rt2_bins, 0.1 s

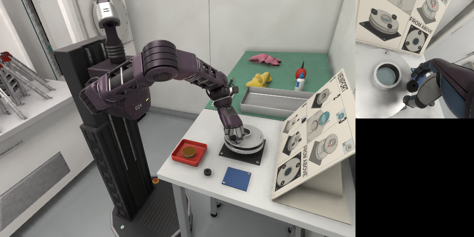R 504 5 946, -3 2 -100, 77 -64 -3, 42, tips 12 12 104, 20 67 105, 5 67 105, -9 35 53, -19 33 47. Base. Camera 647 -600 1432, -43 72 -54, 88 46 -10

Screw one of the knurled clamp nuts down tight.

0 128 129 128 131 135 134 117 128 128 128 128 128 128 128 128 128 128 128 129 129 128 127 128 128 128
